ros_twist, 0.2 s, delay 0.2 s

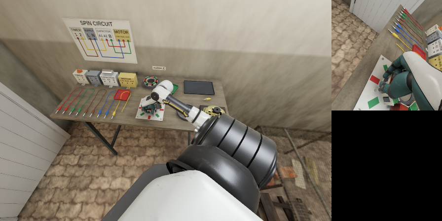R 433 -355 50, -2 -1 -100, 83 56 -2, 2, tips 16 33 123, 16 57 124, 6 44 73, -10 40 65, -21 39 59. Base. Head -49 52. Camera 40 -62 685, 40 -46 -79, -76 -65 0

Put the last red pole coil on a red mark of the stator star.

twist: {linear: {x: -0.013, y: 0.019, z: 0.085}, angular: {x: 0.00, y: 0.00, z: 0.00}}
gripper: {position: 0.013}
thumb: {thumb_x: -0.004, thumb_y: -0.051, thumb_z: 0.005}
index: {index_x: -0.003, index_y: 0.068, index_z: 0.006}
middle: {middle_x: 0.000, middle_y: 0.001, middle_z: 0.013}
ring: {ring_x: 0.000, ring_y: 0.000, ring_z: 0.012}
little: {little_x: 0.000, little_y: 0.000, little_z: 0.010}
cmd_vel: {linear: {x: 0.000, y: 0.000}, angular: {z: 0.00}}
head: {pan: 0.00, tilt: 0.00}
